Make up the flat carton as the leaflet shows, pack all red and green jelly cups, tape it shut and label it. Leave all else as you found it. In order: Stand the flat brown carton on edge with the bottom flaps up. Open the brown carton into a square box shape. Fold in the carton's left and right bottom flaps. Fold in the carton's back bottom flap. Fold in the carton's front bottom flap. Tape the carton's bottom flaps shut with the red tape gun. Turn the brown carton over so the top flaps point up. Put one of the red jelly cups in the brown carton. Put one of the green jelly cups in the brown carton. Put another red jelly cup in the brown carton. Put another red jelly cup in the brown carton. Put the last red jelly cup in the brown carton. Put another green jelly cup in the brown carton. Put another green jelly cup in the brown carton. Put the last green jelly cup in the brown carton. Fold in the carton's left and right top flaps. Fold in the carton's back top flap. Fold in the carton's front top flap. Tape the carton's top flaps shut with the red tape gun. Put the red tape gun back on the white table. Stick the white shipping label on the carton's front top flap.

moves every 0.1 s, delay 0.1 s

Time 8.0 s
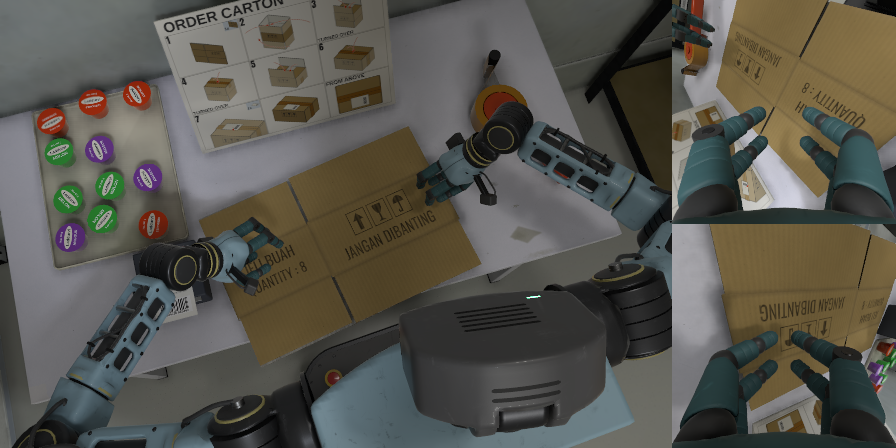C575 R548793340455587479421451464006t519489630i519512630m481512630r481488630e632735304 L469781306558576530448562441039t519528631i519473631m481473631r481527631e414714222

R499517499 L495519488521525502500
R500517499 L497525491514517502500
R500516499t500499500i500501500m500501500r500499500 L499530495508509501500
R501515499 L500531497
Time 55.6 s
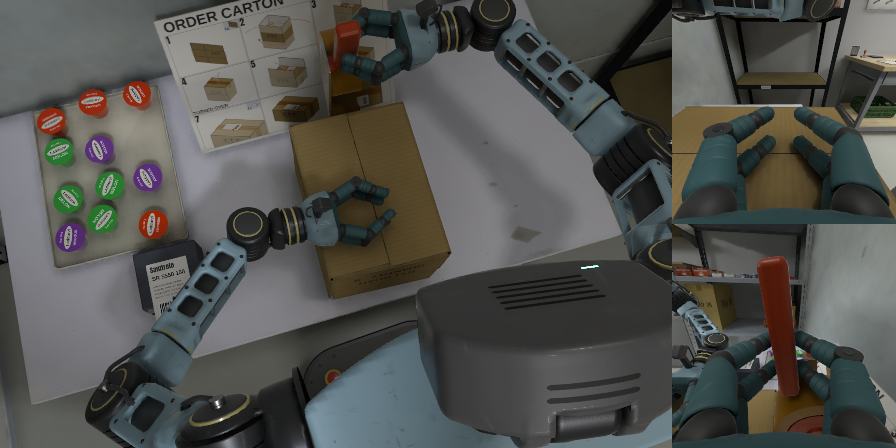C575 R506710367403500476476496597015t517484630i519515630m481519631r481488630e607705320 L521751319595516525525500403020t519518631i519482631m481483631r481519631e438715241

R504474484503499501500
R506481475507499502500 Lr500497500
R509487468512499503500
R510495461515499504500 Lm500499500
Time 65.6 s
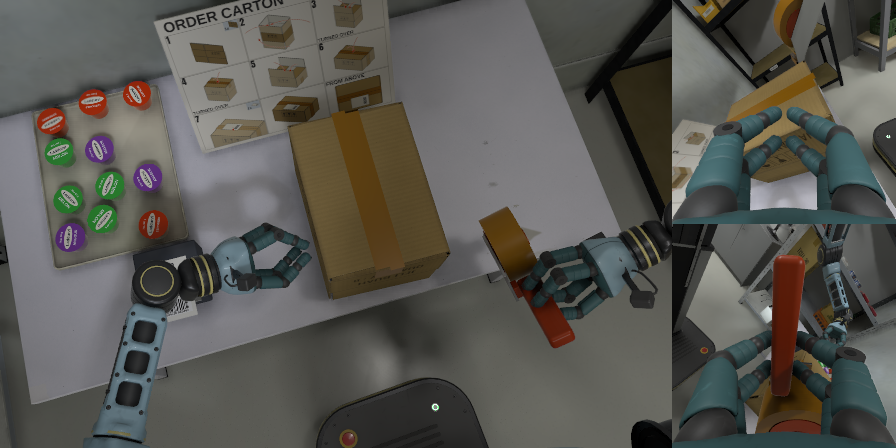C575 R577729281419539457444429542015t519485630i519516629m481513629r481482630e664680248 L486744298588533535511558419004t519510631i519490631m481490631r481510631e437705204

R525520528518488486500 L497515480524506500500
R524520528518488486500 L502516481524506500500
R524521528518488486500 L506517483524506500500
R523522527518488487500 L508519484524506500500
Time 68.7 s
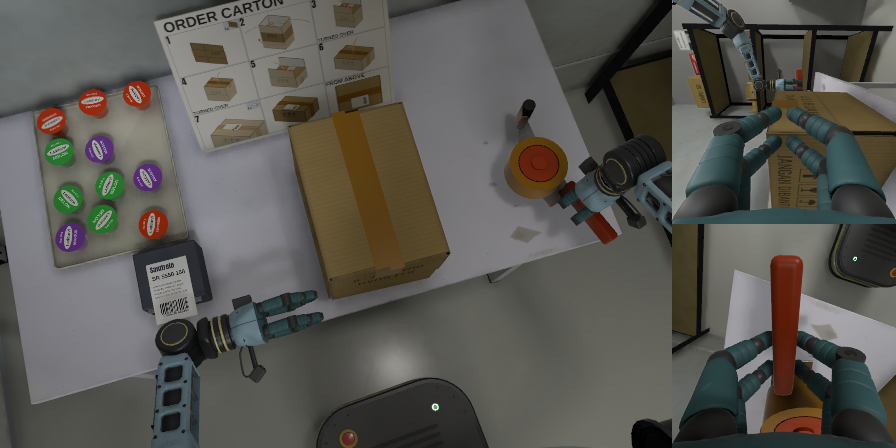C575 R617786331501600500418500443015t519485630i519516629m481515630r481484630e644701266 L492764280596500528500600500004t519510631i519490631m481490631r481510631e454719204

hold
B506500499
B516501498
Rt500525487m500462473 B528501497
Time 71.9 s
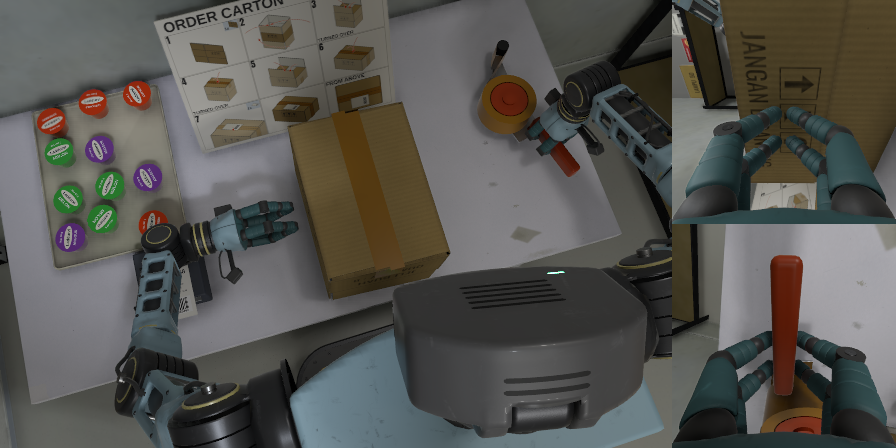C575 R607797368500600500416500445015t519485630i519516629m481515630r481484630e632712301 L481776321597500525500600500004t519510631i519490631m481490631r481510631e441729247

R500522499e500524501 L500524498e500525501
R500517499e502522500 L499519498e498524497
R500510499e503517500 L499513499e496519496
Re502509500
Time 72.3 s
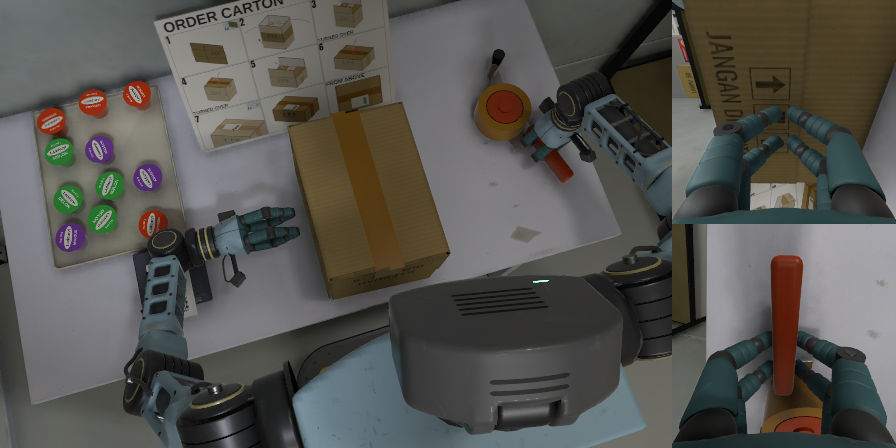C575 R607804368500600500416500446015t519485630i519516630m481515630r481484630e632719301 L481783321597500525500600500004t519510631i519490631m481490631r481510631e440737247

hold
hold
hold
R499500499500500500500t500516493i500474487m500474486r500528485
R499501499t500503499i500495498m500495498r500505498
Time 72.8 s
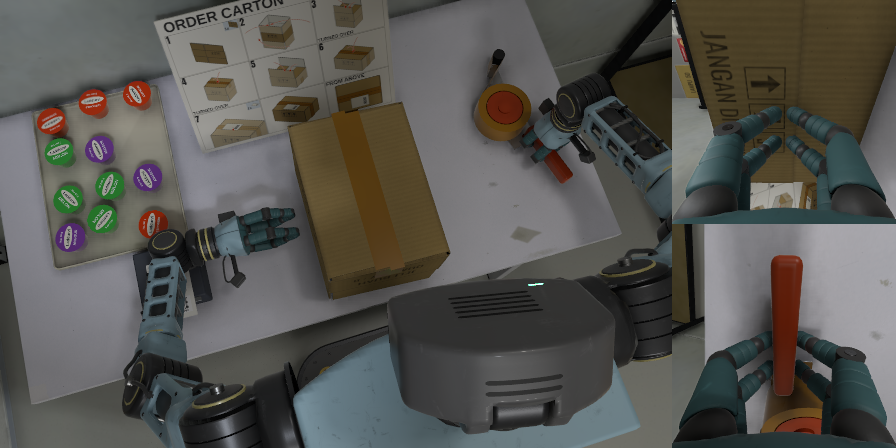C575 R607805368500600500416500445015t519485630i519517630m481515630r481484630e633720301 L481783321597500525500600500004t519510631i519490631m481490631r481510631e440738246

Rt500498500i500502500m500502500r500498500
Rt500496500i500503500m500503500r500496500
Rt500491500i500507500m500508500r500492500
Rt500488500i500511500m500511500r500489500
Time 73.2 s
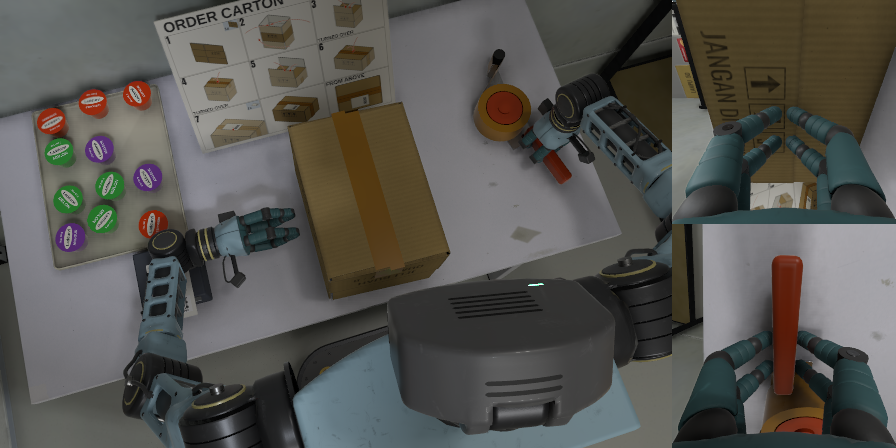C575 R607805368500600500416500446024t519481630i519520630m481519630r481480630e632720301 L481783321597500525500600500004t519510631i519490631m481490631r481510631e440738246

Rt500491501i500508501m500509501r500492501
Ri500504501
hold
hold
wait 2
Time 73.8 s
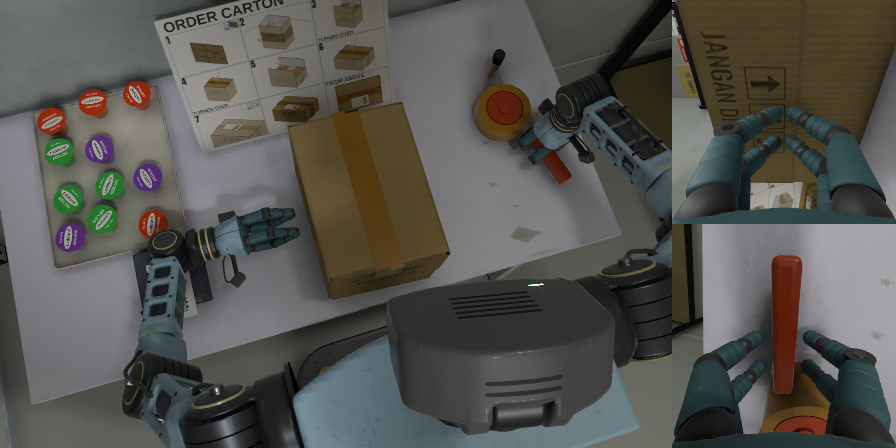C575 R607805368500600500416500445040t519472631i519528631m481528631r481472631e632720301 L481783321597500525500600500004t519510631i519490631m481490631r481510631e440738246

R499490498
R497469496499501503500 L500499498
R491454490496502508500
R480457480492503518500 L501499498
R470469470488504526500 L501499499
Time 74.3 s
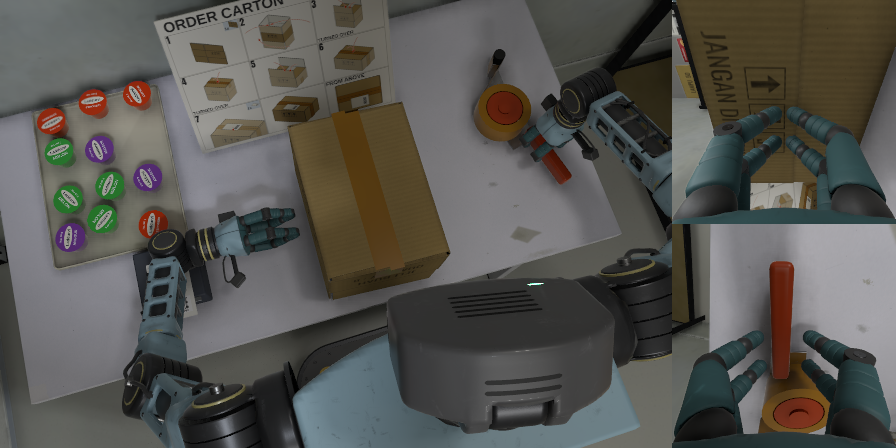C575 R605795366495600498415495447040t519472631i519528631m481528631r481472631e638715299 L481783321597500525500600500004t519510631i519490631m481490631r481510631e440738246

R464478465486505532500 L501499499
R462481464485506534500
R462483463484506535500 L500499499
R461484464484506535500 L500499499
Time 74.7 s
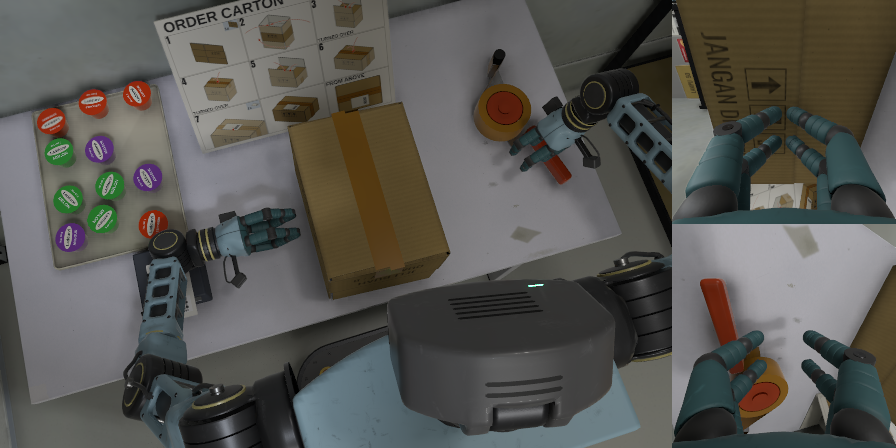C575 R593787354460590485421458455040t519472631i519528631m481528631r481472631e642714294 L481783321597500525500600500004t519510631i519490631m481490631r481510631e440738246

R459486466484506535500
R457489471485506535500
R454493476485506535500
R452497481485506535500
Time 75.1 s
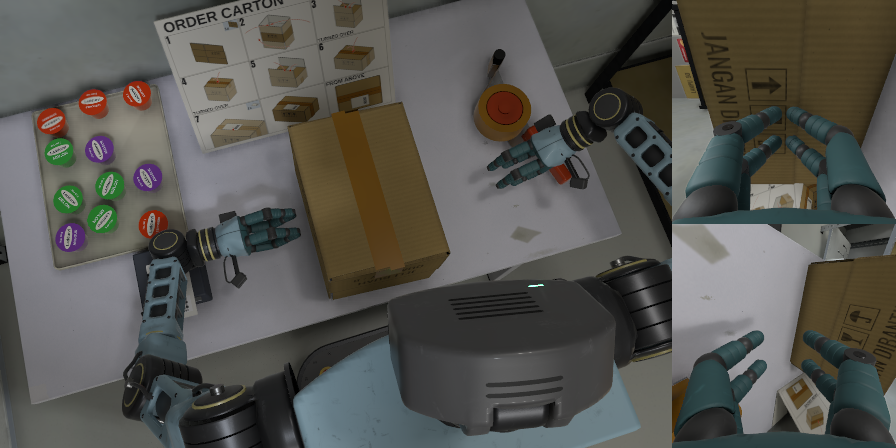C575 R578782343427563475443423471040t519472631i519528631m481528631r481472631e639721289 L481783321597500525500600500004t519510631i519490631m481490631r481510631e440738246

R449501486485506534500
R447505491485506534500
R446507493485506533500
R452506494487505528500
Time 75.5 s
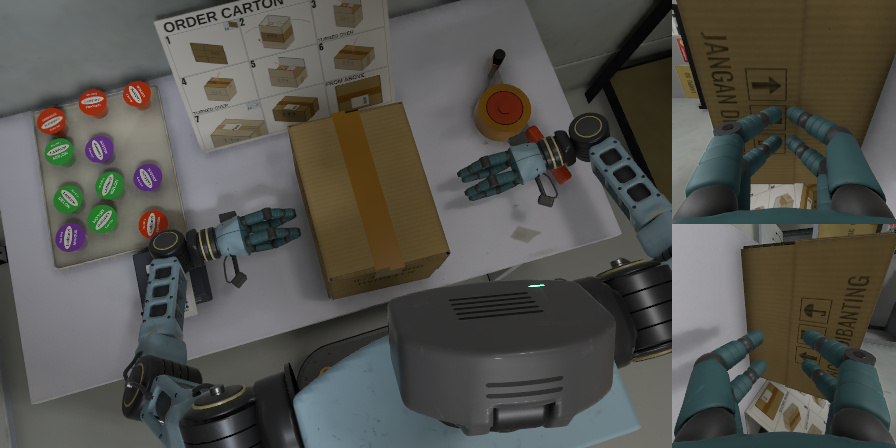C575 R560782339407524473478403490040t519472631i519528631m481528631r481472631e624735289 L481783321597500525500600500004t519510631i519490631m481490631r481510631e440738246

R468504496492504519500
R484502497
R495500498499501503500
hold
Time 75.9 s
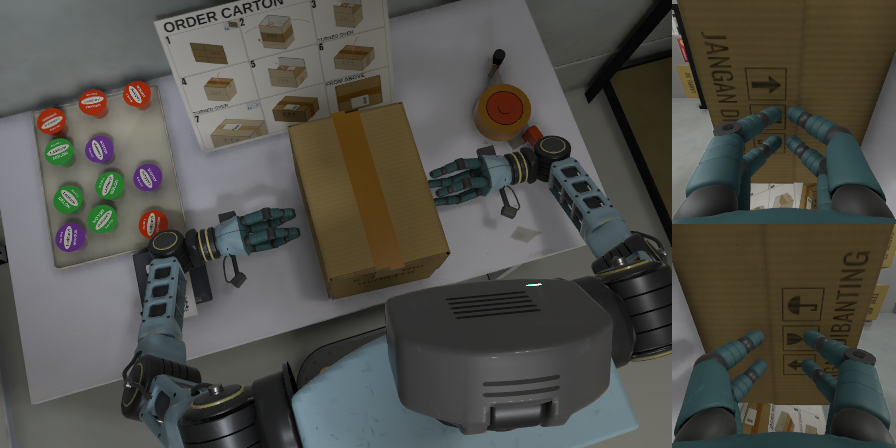C575 R549783338403500475500400500040t519472631i519528631m481528631r481472631e615740290 L481783321597500525500600500004t519510631i519490631m481490631r481510631e440738246

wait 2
L500499499
hold
R502500499
hold
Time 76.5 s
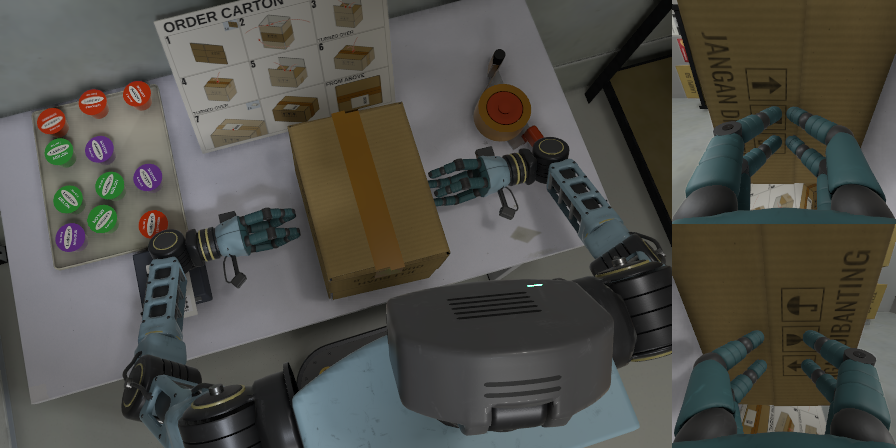C575 R549783338403500475500400500040t519472631i519528631m481528631r481472631e615740290 L481783321597500525500600500004t519510631i519490631m481490631r481510631e440738246

hold
hold
R495499498t500504500i500496500m500496500r500504500e501499502 L506500500
R490499496501500500500t500512500i500488500m500487500r500513500 L510500501
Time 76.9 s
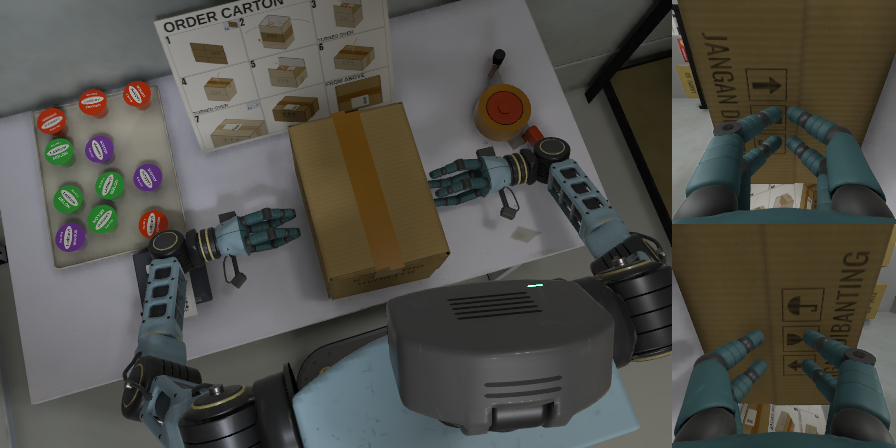C575 R549783338403500475500400500039t519472631i519527631m481528631r481472631e615740290 L481783321597500525500600500004t519510631i519490631m481490631r481510631e440738246

R488499495t500512500i500488500 L513500501
R489499496t500512500i500488500m500487500r500513500 L511499502
R491499496t500504499i500495498m500494498r500506498 L509499501
R492499497t500513495i500480492m500480492r500520492 L508499501
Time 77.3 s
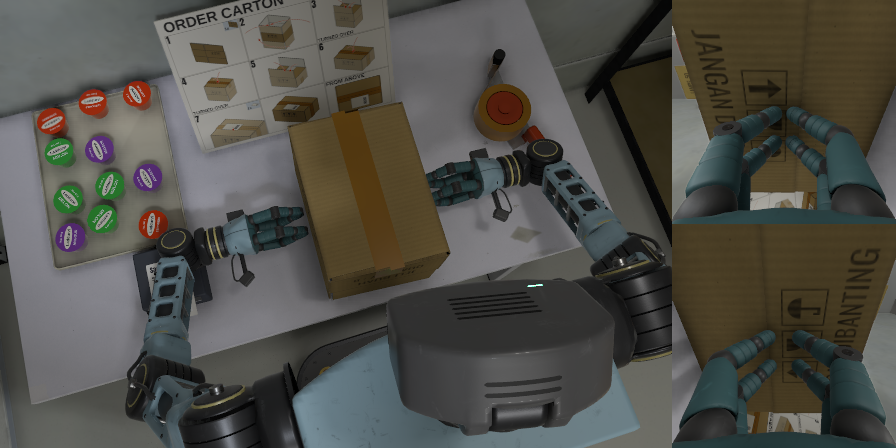C575 R545783337403500475500400500013t519486631i519515631m481514631r481486631e615740289 L486783322597500525500600500004t519510631i519490631m481490631r481510631e441739246

R493500497t500504499i500495498m500494498r500506498 L507500501
R494499498t500513495i500481492m500480491r500519491 L506499501
R496494498t500498503i500504504m500504503r500496503 L504494500
R496485498t500504498i500492497m500491496r500509496 L503486499
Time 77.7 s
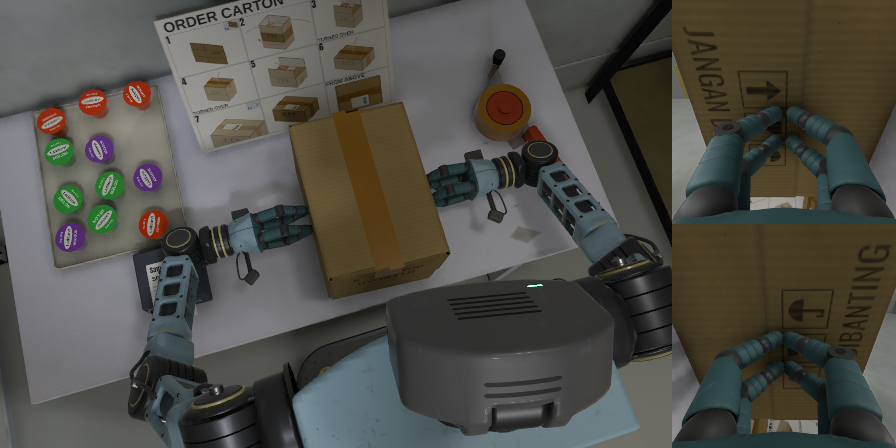C575 R544783337403500475500400500000t519493628i519505628m481506628r481494628e614740288 L487782322597500525500600500004t519510631i519490631m481490631r481510631e442739245

R494470497t500507497i500487494m500486493r500515493 L500471497
R489457495t500511495i500482490m500481490r500520490 L497457495m500499500
R484449492500499501500t500510496i500485492m500483491r500517491 L490448492
R479449491498499500500i500485492e518492493 L486449490499500499500e473483477
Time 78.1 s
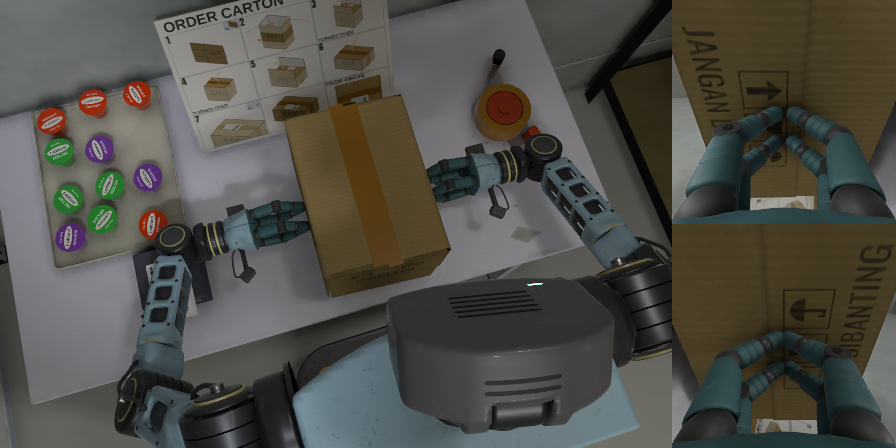C575 R542771336403501475499400499000t519493628i519504628m481506629r481495629e620738284 L485771321597501526499600500004t519510631i519491631m481491631r481510631e436737238

R482463492487499497500t500497502i500502502m500501501r500499501 L489464492488500496500
R489480495472500494500t500502500i500494498m500493498r500506498 L495481495473500492500
R495493498455500490500t500507498i500487494m500487494r500513494 L501493498456500487500i500498501
R497498499443501486500t500498501i500501500m500500501r500500501 L504497500444500484500m500498501e491492505
